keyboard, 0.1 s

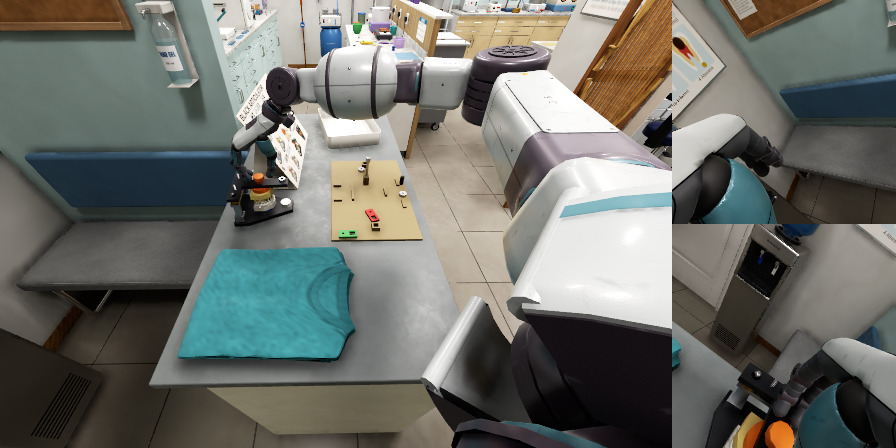R -226 427 629, 0 100 2, -100 0 -10, 39, tips 22 29 153, 34 88 154, 9 88 155. L -564 106 208, 0 100 0, 73 1 -68, 119, tips 22 14 152, 30 -130 154, 6 -130 154. Base. Head -47 45. Camera 572, 0 71 70, 100 0 0

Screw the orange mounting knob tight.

R> a1 q9
